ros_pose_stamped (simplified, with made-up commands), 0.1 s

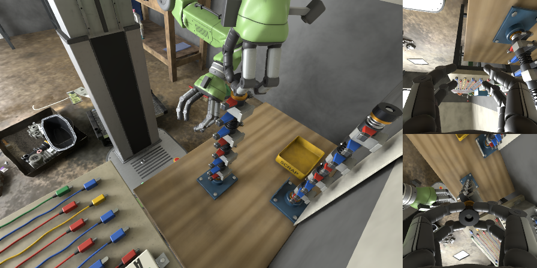R 550 9 1091, 0 -1 -100, 84 -54 0, 12, tips 18 -15 129, 18 13 129, -18 13 129, -18 -14 130. L 412 13 890, 6 -67 -74, 100 9 0, 50, tips 19 33 147, 18 -33 147, -18 -33 147, -18 33 147. Base. Camera 708 -250 1285, -46 48 -75, 68 74 5
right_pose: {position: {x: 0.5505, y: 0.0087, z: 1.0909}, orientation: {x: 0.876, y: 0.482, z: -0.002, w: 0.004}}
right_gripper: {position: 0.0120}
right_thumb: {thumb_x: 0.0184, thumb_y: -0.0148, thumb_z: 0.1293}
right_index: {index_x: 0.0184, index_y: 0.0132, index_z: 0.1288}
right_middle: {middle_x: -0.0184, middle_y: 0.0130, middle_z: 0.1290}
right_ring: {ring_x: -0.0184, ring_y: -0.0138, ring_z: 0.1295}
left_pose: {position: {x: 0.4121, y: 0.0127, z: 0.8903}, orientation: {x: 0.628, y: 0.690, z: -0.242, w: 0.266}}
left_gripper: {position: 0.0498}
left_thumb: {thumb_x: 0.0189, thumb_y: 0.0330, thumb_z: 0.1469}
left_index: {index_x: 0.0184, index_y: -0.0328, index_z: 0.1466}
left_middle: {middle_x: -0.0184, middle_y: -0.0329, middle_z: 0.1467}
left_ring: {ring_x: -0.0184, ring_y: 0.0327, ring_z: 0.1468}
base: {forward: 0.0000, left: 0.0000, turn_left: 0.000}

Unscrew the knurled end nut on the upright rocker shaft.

right_pose: {position: {x: 0.5499, y: 0.0094, z: 1.0922}, orientation: {x: 0.725, y: 0.689, z: 0.001, w: 0.000}}
right_gripper: {position: 0.0000}
right_thumb: {thumb_x: 0.0184, thumb_y: -0.0088, thumb_z: 0.1263}
right_index: {index_x: 0.0184, index_y: 0.0033, index_z: 0.1240}
right_middle: {middle_x: -0.0184, middle_y: 0.0021, middle_z: 0.1242}
right_ring: {ring_x: -0.0184, ring_y: -0.0027, ring_z: 0.1237}
left_pose: {position: {x: 0.4117, y: 0.0125, z: 0.8904}, orientation: {x: 0.628, y: 0.690, z: -0.242, w: 0.266}}
left_gripper: {position: 0.0497}
left_thumb: {thumb_x: 0.0189, thumb_y: 0.0331, thumb_z: 0.1469}
left_index: {index_x: 0.0184, index_y: -0.0326, index_z: 0.1467}
left_middle: {middle_x: -0.0184, middle_y: -0.0331, middle_z: 0.1470}
left_ring: {ring_x: -0.0184, ring_y: 0.0329, ring_z: 0.1469}
